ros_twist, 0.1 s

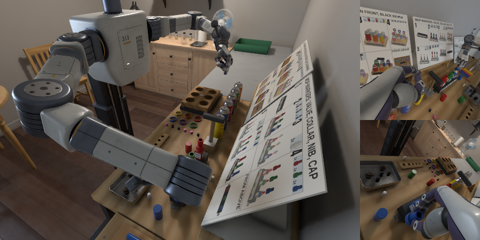R 539 -372 129, 0 1 -100, -53 85 1, 13, tips 15 32 124, 24 60 126, 6 60 125, -10 40 59, -21 40 54. L 456 153 284, -26 -72 -64, -94 34 0, 0, tips 33 -78 95, 28 -110 121, 5 -40 64, -9 -38 59, -22 -37 55. Base. Camera 684 -635 601, -37 71 -60, 89 46 -1

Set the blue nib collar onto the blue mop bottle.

right_twist: {linear: {x: -0.035, y: 0.102, z: 0.091}, angular: {x: 0.03, y: 0.05, z: 1.53}}
right_gripper: {position: 0.000}
right_thumb: {thumb_x: 0.000, thumb_y: 0.000, thumb_z: 0.000}
right_index: {index_x: 0.000, index_y: 0.000, index_z: 0.000}
right_middle: {middle_x: 0.000, middle_y: 0.000, middle_z: 0.000}
right_ring: {ring_x: 0.000, ring_y: 0.000, ring_z: 0.000}
right_little: {little_x: -0.002, little_y: 0.005, little_z: -0.011}
left_twist: {linear: {x: 0.000, y: 0.000, z: 0.000}, angular: {x: 0.00, y: 0.00, z: 0.00}}
left_gripper: {position: 0.000}
left_thumb: {thumb_x: 0.000, thumb_y: 0.000, thumb_z: 0.000}
left_index: {index_x: 0.000, index_y: 0.000, index_z: 0.000}
left_middle: {middle_x: 0.000, middle_y: 0.000, middle_z: 0.000}
left_ring: {ring_x: 0.000, ring_y: 0.000, ring_z: 0.000}
left_little: {little_x: 0.000, little_y: 0.000, little_z: 0.000}
cmd_vel: {linear: {x: 0.000, y: 0.000}, angular: {z: 0.00}}
